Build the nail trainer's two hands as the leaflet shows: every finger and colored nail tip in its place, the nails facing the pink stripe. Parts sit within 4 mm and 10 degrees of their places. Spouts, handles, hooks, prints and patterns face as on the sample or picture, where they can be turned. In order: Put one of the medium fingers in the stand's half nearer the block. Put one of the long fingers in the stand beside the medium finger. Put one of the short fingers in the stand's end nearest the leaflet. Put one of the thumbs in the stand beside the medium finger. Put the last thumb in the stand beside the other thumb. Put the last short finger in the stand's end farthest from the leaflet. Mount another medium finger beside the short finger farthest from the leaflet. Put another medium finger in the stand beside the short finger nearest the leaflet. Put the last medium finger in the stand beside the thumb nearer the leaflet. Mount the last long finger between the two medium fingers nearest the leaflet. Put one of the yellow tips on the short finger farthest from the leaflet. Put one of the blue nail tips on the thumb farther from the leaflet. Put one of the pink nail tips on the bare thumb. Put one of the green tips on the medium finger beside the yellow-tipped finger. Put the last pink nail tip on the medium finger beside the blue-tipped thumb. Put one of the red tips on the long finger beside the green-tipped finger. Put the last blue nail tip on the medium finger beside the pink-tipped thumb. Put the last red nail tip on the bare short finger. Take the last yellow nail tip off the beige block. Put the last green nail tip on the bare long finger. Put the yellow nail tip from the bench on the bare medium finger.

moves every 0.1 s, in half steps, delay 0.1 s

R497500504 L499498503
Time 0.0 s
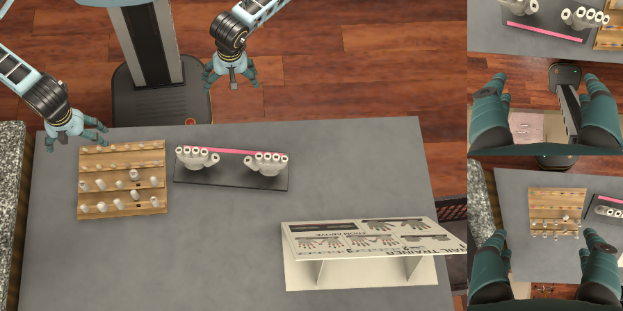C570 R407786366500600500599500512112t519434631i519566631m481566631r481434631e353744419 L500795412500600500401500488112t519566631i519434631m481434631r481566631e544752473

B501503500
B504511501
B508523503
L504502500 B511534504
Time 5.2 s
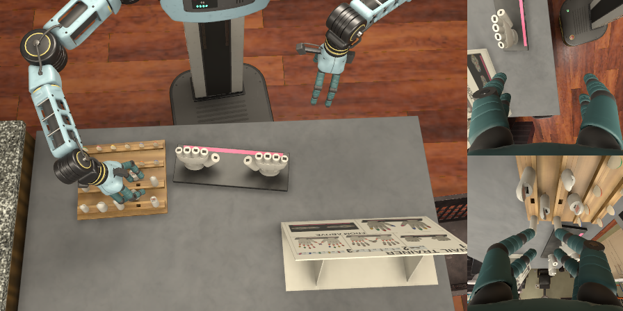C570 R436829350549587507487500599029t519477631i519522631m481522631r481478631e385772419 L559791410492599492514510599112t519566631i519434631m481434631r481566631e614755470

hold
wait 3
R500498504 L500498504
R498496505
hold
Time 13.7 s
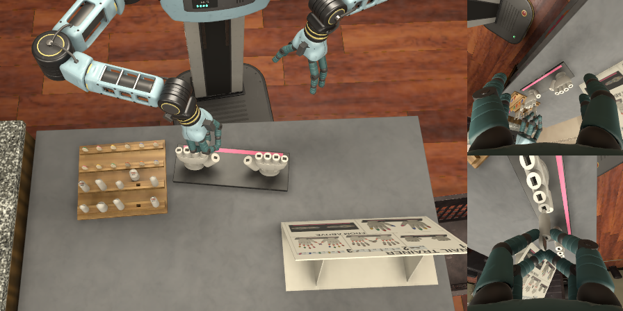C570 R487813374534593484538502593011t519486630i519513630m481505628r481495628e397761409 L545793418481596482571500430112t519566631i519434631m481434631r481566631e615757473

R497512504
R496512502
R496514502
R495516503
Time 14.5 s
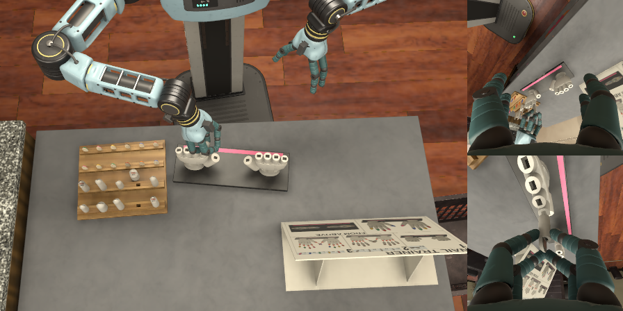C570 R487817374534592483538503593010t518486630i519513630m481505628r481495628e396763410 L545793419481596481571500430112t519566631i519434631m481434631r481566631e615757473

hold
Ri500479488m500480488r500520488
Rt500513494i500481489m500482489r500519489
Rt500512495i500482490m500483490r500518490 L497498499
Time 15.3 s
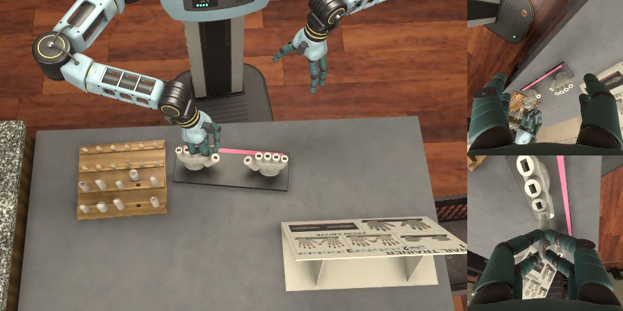C570 R486819374534593483538503593000t519491628i519507628m481505628r481494628e396764410 L545793418481596481571500430112t519566631i519434631m481434631r481566631e615757473

Rt500510496m500485492
Rt500509496i500485493m500486493r500515492
R498508501t500508497i500487494m500488494r500513493
R498504501
R496502502t500507497i500488494m500489494r500512494
R493502504i500488495
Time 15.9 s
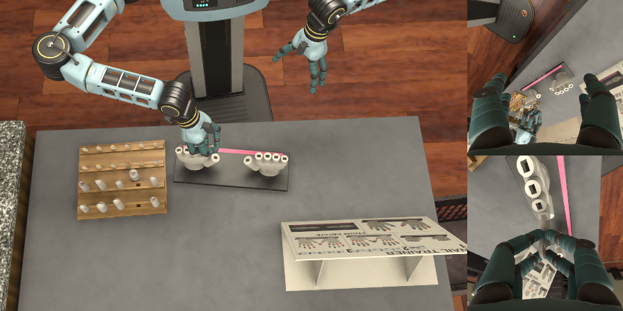C570 R486819374534593483538503593000t519491628i519507628m481505628r481494628e396764410 L545793418481596481571500430112t519566631i519434631m481434631r481566631e615757473

R488500507i500489495r500511495
R484502509t500506498m500490495
R484502509r500510495
R484504509i500490495m500492496r500509495
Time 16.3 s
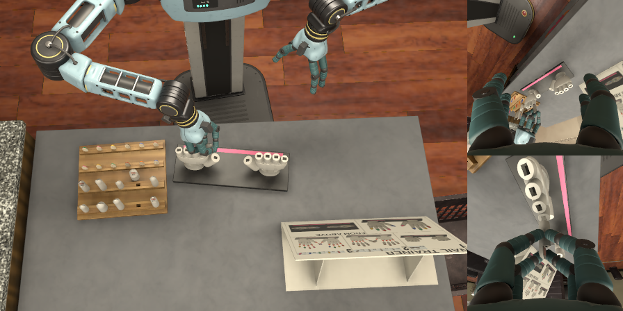C570 R485819375534593483538503593000t519491628i519506628m481504627r481496628e394764411 L545793418481596482571500430112t519566631i519434631m481434631r481566631e615757473

R487504505t500504499i500492497m500494497r500506497
Rt500502499i500496498m500496498r500504498
Rt500499500i500499500m500498499r500502499
Rt500496503i500507504m500507504r500493503
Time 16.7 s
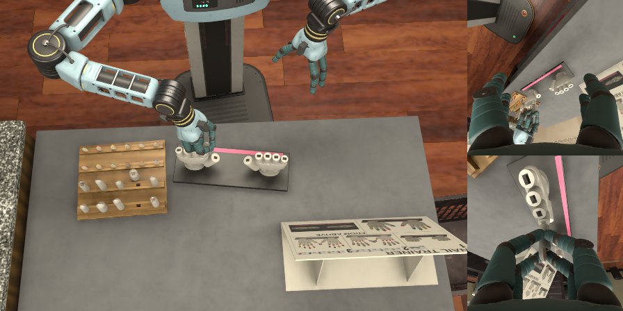C570 R483819376534593483538503593000t519492628i519505627m481505628r481495628e393764412 L545793418481596482571500430112t519566631i519434631m481434631r481566631e615757473

Rm500507503
Ri500506503
hold
hold
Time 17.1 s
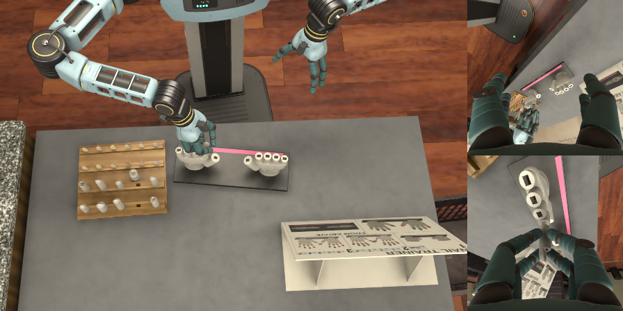C570 R483819376534592483538503593007t519488631i519511631m481511631r481489631e393764412 L545793418481596482571500430112t519566631i519434631m481434631r481566631e615757473

Rt500490500i500510500m500510500r500490500
hold
hold
hold
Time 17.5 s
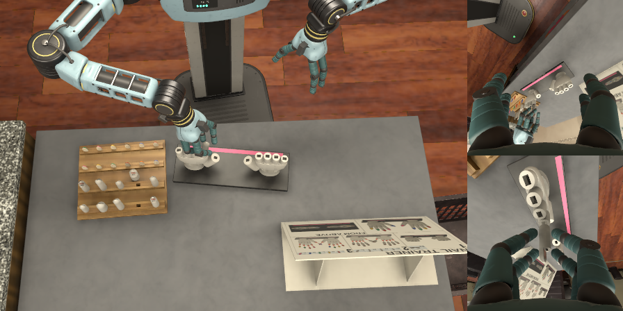C570 R483819376534592483538503593024t519479631i519520631m481520631r481480631e393764412 L545793418481596482571500430112t519566631i519434631m481434631r481566631e615757473

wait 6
R501498502
R504496500
R507492501
R511492499499500503500
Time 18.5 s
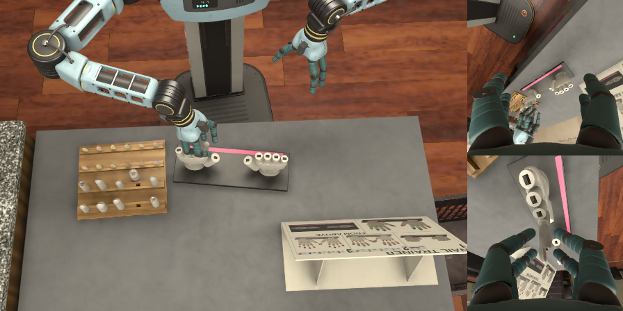C570 R484819375534593483538503593026t519478631i519521631m481521631r481479631e393764412 L545793418481596482571500430112t519566631i519434631m481434631r481566631e615757473

R511492499
R510492497
R510490497498500501500
R510490497
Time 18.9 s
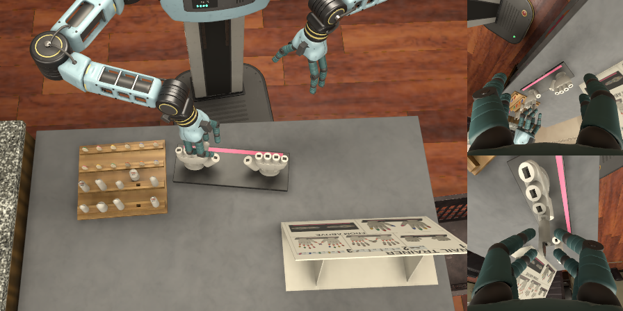C570 R485818375533593483538503593026t519478631i519521631m481521631r481479631e395763410 L545793418481596482571500430112t519566631i519434631m481434631r481566631e615757473

R508492498498502501500
hold
R501498502498500501500
hold
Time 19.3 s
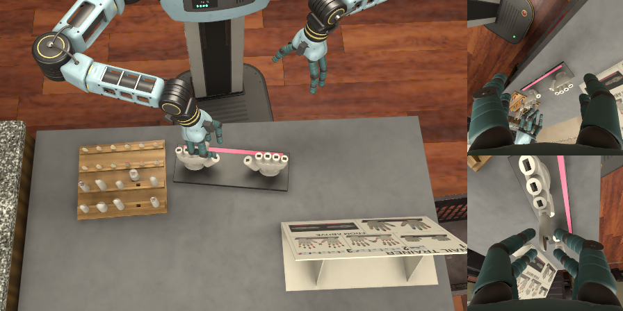C570 R487817374532593482538504592026t519478631i519521631m481521631r481479631e397763409 L545793418481596482571500430112t519566631i519434631m481434631r481566631e615757473

hold
hold
Rt500506500i500495500m500496500r500505500
hold
Rt500506500i500495500m500496500
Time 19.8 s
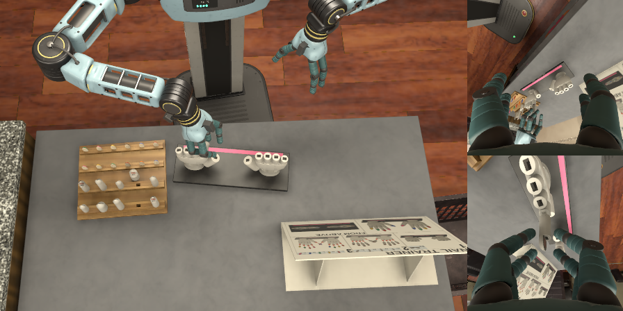C570 R487817374532593482538505592022t519481631i519519631m481520631r481481631e397763410 L545793418481596482571500430112t519566631i519434631m481434631r481566631e615757473

Rt500506500i500495500m500496500r500505500
Rt500501500i500495500m500496500r500505500
Ri500500499m500496500
Rt500503499i500497499m500499500r500501500
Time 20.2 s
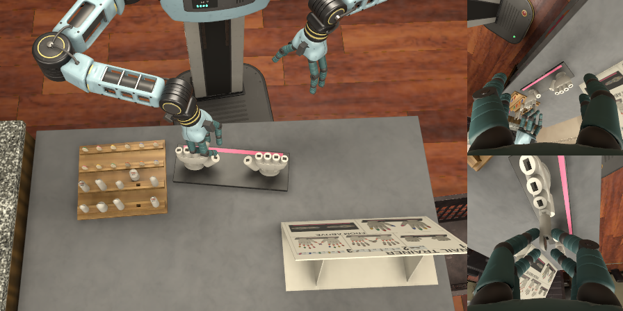C570 R487817374532593482538505592015t519485632i519516632m481515631r481486631e397763410 L545793418481596482571500430112t519566631i519434631m481434631r481566631e615757473

Rt500513495i500484493m500487494r500513494
Rt499521490i500472486m500476487r500524486
Rt499521489i500469483m500474485r500526484
Rt500518491i500471485m500484491r500516490
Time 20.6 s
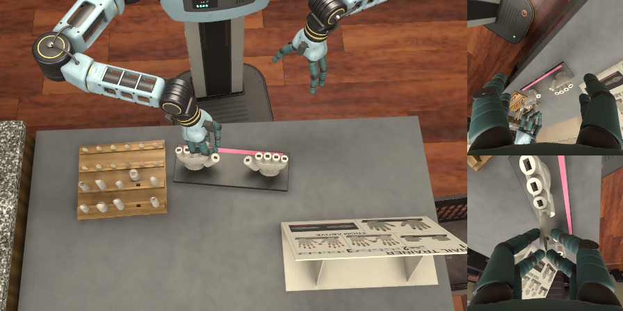C570 R487817374532593482538505592012t519487630i519515631m481506627r481495627e397763410 L545793418481596482571500430112t519566631i519434631m481434631r481566631e615757473

Rt500516493i500473487m500486493r500514493
Ri500474487r500513493
Rt500515494i500475488m500487494
R501500502m500488494r500512494
R501504502t500514494i500476489
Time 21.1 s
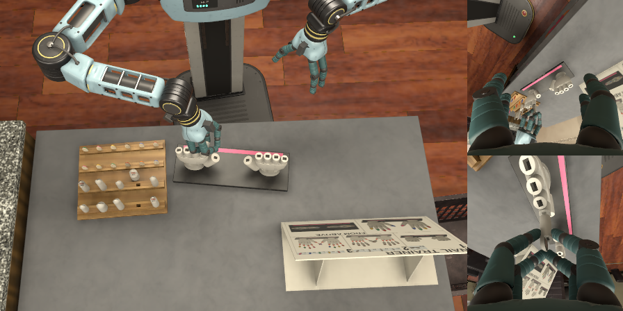C570 R487817374532593482538505592012t519487631i519515631m481506627r481495627e397763410 L545793418481596482571500430112t519566631i519434631m481434631r481566631e615757473

R501506502i500477489m500489494r500511494
R498510501t500513495i500478490m500490495r500510495
R498510501
R498510501i500479491m500491496
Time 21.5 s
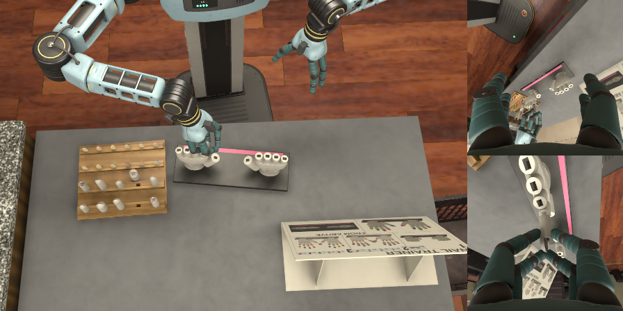C570 R487817374532593482538505592012t519487631i519515631m481506628r481495627e397763409 L545793418481596481571500430112t519566631i519434631m481434631r481566631e615757473

Rr500509496
Rt500512495
Rm500491496
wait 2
R498510501
R498512501
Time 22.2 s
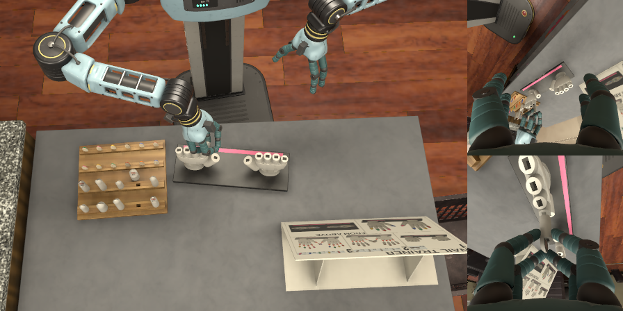C570 R487817374532593482538505592012t518487631i519515631m481507628r481495628e397763409 L545793418481596481571500430112t519566631i519434631m481434631r481566631e615757473

R498514501
R498516501
hold
hold
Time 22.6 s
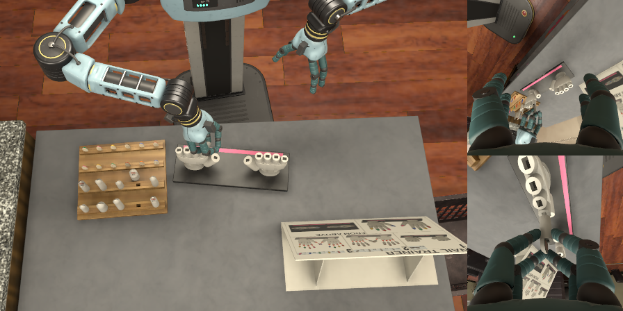C570 R487818374532593482538505592011t518488630i519515631m481507628r481495628e397763409 L545793418481596481571500430112t519566631i519434631m481434631r481566631e615757473

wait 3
R496504500i499479490m500491495r500509495
R493500499t500509497i499484493m500493496r500507496
Rt500503499i500494498m500498499r500502499
R494500501t500499500i500501500m500501500r500499500
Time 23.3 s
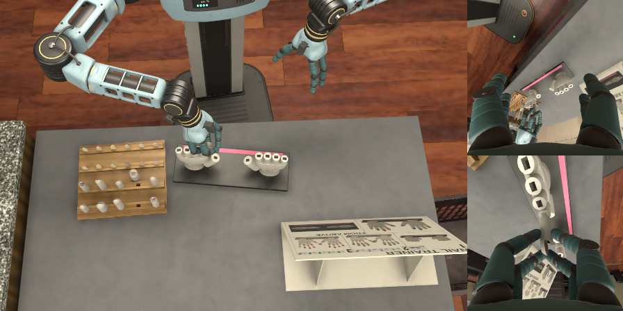C570 R487818374532593482538505592012t518488630i519516631m481507628r481495628e397763409 L545793418481596482571500430112t519566631i519434631m481434631r481566631e615757473

Rt500497500i500503500m500503500r500497500
Rt500495500i500504500m500505500r500495500
Rt500492501i500506500m500509502r500489502
Rt500494501i500504500m500510503r500489503
